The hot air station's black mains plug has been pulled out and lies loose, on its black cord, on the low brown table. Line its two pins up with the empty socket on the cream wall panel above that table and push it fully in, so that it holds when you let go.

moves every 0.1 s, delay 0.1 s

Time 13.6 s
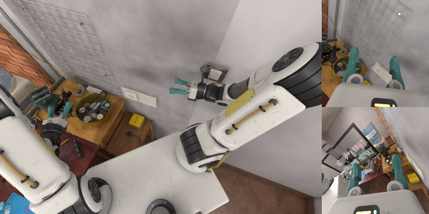C561 R513625340405507530530539587072e565551289 L397637324490507599596474512072e423557276

R500499499 L500499499
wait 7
L502504501498501497500
L505508505495502494500
L507513508493502492500
L509516510491502490500
L511520512488503488500
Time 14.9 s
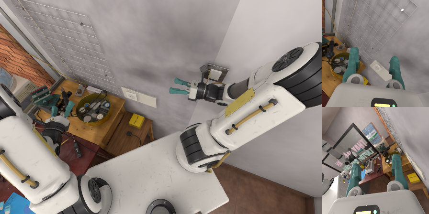C561 R513625340405507530530539587072e565551289 L399641326493514599594468511072e424558277

L512522514487503487500
L513524513485502487500
L513524513485501488500
L513524512484500489500
L515526512483499489500
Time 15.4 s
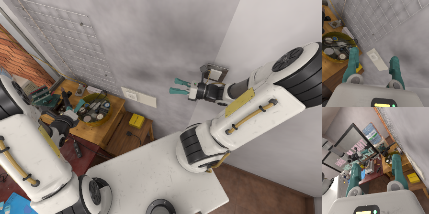C561 R513625340405507530530539587072e565551289 L405653334502537593585451518072e426559280

L515526511483498490500
L515527510483498491500
L515527510482497493500
L516527509481496494500
L517528509481495496500
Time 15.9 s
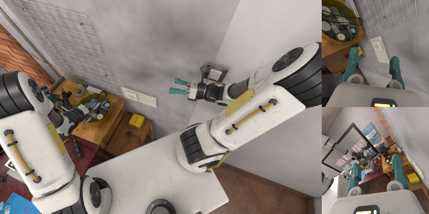C561 R513625340405507530530539587072e565551289 L412666340508560580576444534072e430561284

L517528508482494498500
L517529507482492499500
L518530506482491501500
L518530505483491503500
L518530505484490505500
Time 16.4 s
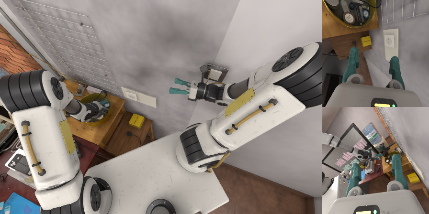C561 R513625340405507530530539587072e565551289 L422683346503584554567458562072e435567291

L519531504486489508500
L519531502488489510500
L520531501490488512500
L519531501492488514500
L520530500495488515500
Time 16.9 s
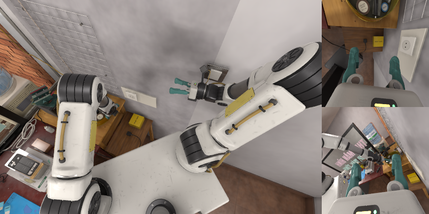C561 R513625340405507530530539587072e565551289 L432700348482594530556484581072e454581300

L519529499498488515500
L517525499501490514500
L514522499502492513500
L510516499503494510500
L507511498503496507500
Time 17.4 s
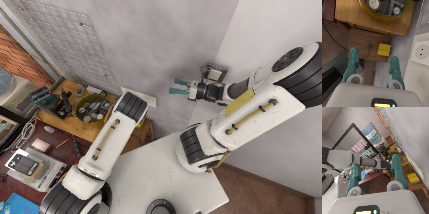C561 R513625340405507530530539587072e564551289 L440714348457588520542499591072e479603298

L504505498
hold
hold
L500499499500500500500
hold
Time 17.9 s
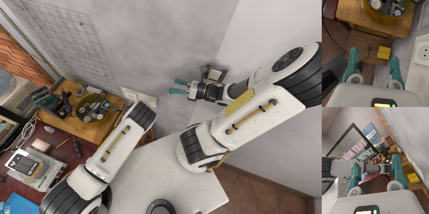C561 R513625340405507530530539587072e564551289 L443718348449584520537500593072e484610296

hold
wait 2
L499499498
L498499498
hold
hold
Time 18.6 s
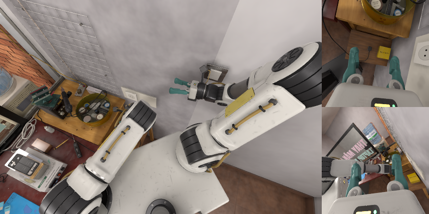C561 R513625340405507530530539587072e564551289 L443718348449584520537500593072e484609296

hold
R500500498 L500500498
R500503498e501505500 L500503498e502505499
R499508498e500509500 L500508499e502510499
R499513498e499514500 L500512499e501514500
R499517499e499518500 L499516499e500517500
R499521499e501522500 L499521499e500522500
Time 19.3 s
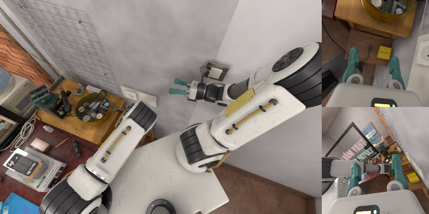C561 R513625340405507530530539587072e565551289 L443718348449584520537500593072e485610296

R499525498e504526501 L499525499e500526500
R500526498e506527502 L500527499e499528500
R500523498e503524502 L500524499e499524500
R499520499e500521501 L499521498e500521500
R499520498e500521500 L499520499e500521500
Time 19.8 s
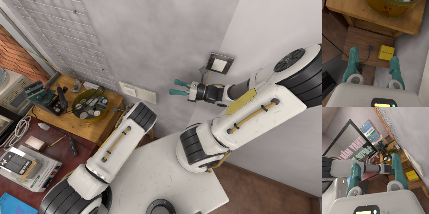C561 R513627340405507530530539587072e566552290 L443720348449583520537500593072e484611296

R499521498e501522500 L499520499e500522500
R499520498e500521500 L500519499e500520500
R500520499e500522500 L500520499e500521500
R500519499e499521500 L500520499e500521500
R499521499e501522500 L499521499e500522500
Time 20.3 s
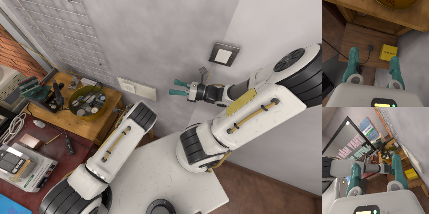C561 R513627340405507530530539587072e566552290 L443720348449584520537500593072e484611296

R499520498e500521500 L500520499e500521500
R499519498e499520500 L500519499e500520500
R500520498e500521500 L500520499e500521500
R499520499e500521500 L499520499e501521500
R500520499e500522500 L499520499e500521500
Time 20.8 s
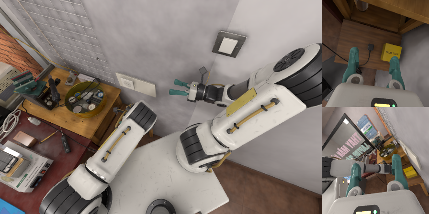C561 R513627340405507530530539587072e566552290 L443720348449584520537500593072e484611296

R499520499e500522500 L500520499e500521500
R499521498e500522500 L500521498e500522500
R499521498e501522500 L500521499e500522500
R500520499e500521500 L499520499e500521500
R500521499e500522500 L499521499e500522500
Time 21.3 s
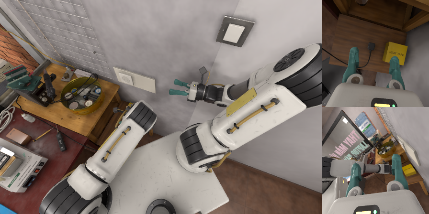C561 R513627340405507530530539587072e566552290 L443720348449584520537500593072e484611296

R499521499e500522500 L500521499e500522500
R499521498e500522500 L500521499e500522500
R500519498e499520499 L500519499e501520500
R500517498e496519498 L499517499e501519500
R499512499e494515497 L499513499e501514500
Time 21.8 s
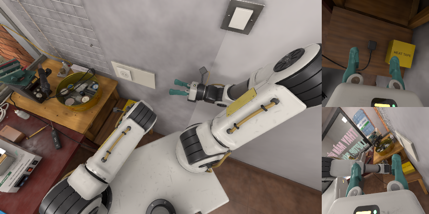C561 R513626340405507530530539587072e566552290 L443719348449584520537500593072e484611296

R499507499e496510498 L500508499
hold
hold
L499500499
hold
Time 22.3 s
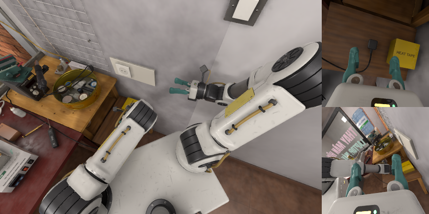C561 R513624340405507530530539587072e564550289 L443718348449584520537500593072e485609296

hold
L494509500
L488519501501499500500
R499500499 L483529502
L481533503
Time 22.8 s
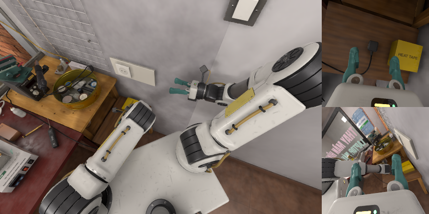C561 R513625340405507530530539587072e564551289 L441722348449583520537500593072e483613297

L484531502501500500500
L489524501
L494516501
L496510500
L498505500500500500500
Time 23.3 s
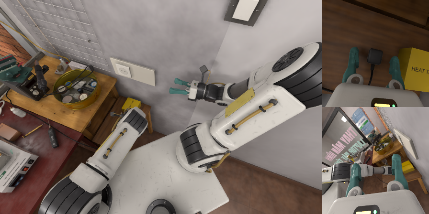C561 R513625340405507530530539587072e565551289 L434736350448583520536500593072e476628297

hold
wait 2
L500499499500500500460
L500500499500500500460
L500500499500500500460
hold
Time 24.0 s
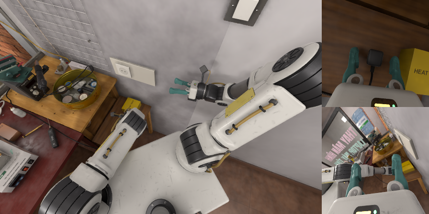C561 R513625340405507530530539587072e565551289 L434737350448583520536500593071e474629297

L499499499501500500460
L499499499501500500467
L500499499
hold
hold
